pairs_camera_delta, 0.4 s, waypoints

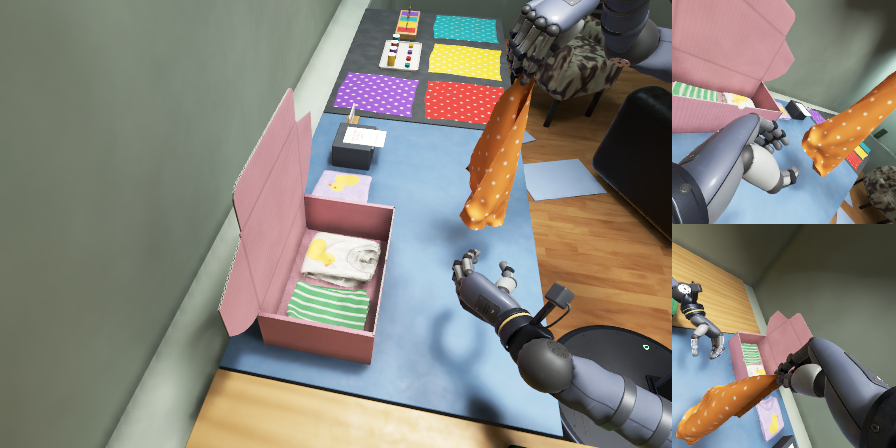R 313 -245 685, -26 66 70, -80 27 -54, 0, tips 15 48 124, 22 56 127, 2 48 125, -13 47 122, -27 49 110. L 280 69 768, 40 -43 81, 91 31 -29, 36, tips 15 -22 124, 21 -72 125, 4 -72 125, -12 -73 122, -27 -75 109. Base. Camera 1588, -1 -68 -73

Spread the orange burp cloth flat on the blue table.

R: position x=+8 y=+1 z=-1 rotation rx=+3.2 ry=-8.9 rz=-10.2 thumb thumb_x=+6 thumb_y=+39 thumb_z=-23 index index_x=-4 index_y=-27 index_z=-13 middle middle_x=+3 middle_y=-10 middle_z=-5 little little_x=+0 little_y=+1 little_z=+0 | L: position x=+1 y=-2 z=+2 rotation rx=-1.2 ry=+4.2 rz=+5.1 grip=+1 thumb thumb_x=+0 thumb_y=+0 thumb_z=+0 index index_x=+0 index_y=+0 index_z=+1 middle middle_x=+0 middle_y=+0 middle_z=+0 ring ring_x=+0 ring_y=+0 ring_z=+0 little little_x=+0 little_y=+0 little_z=+0 | base forward=+0 left=+0 turn_left=+0.0
